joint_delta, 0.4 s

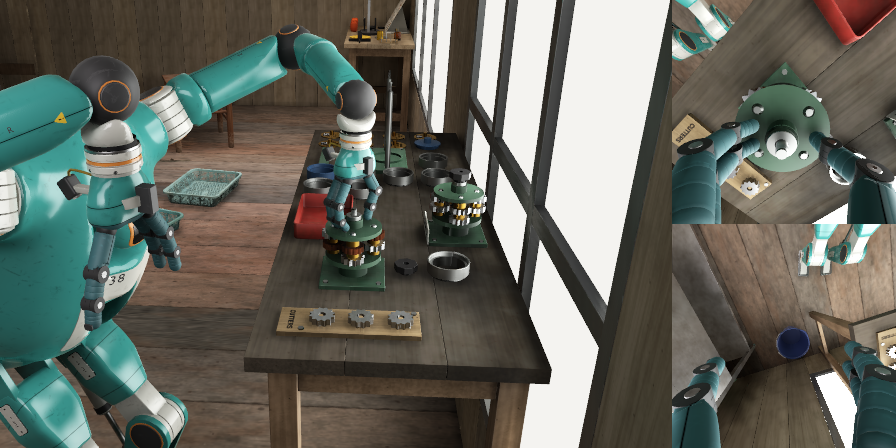R joints 122 98 -64 120 118 -104 -35, 387 -299 247, 1 1 -100, 0 100 1, 126, tips 0 -75 146, 12 74 147, -12 74 147. L joints 134 81 -104 109 -71 78 112, 491 255 127, 1 0 -100, 48 88 1, 54, tips 0 36 145, 12 -35 147, -12 -34 147. Torso joints 387. Base. Camera 841 -865 633, -30 86 -41, 94 33 1

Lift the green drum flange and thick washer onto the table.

L499501500497500501496479t500488500i500512500m500512500 B500500500
